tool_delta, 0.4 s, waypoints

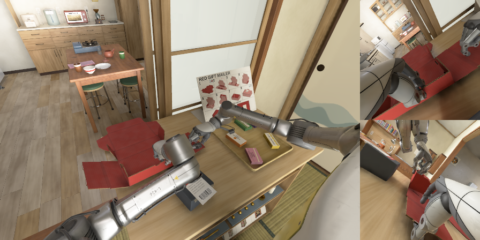R 80 642 623, -45 86 -25, -75 -51 -42, 25, tips 15 21 122, 17 78 123, 7 47 80, -11 44 71. L -55 580 476, -4 100 6, 55 8 -83, 0, tips 17 -41 133, 26 -55 135, 7 -55 134, -11 -47 60. Base. Camera 667, 1 60 80, 100 -1 0

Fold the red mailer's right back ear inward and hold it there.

R500504502500500500487t501503500m500501499r500500500 L500508522500500500501t503476489i495514494m499509496r500500500 B500500500
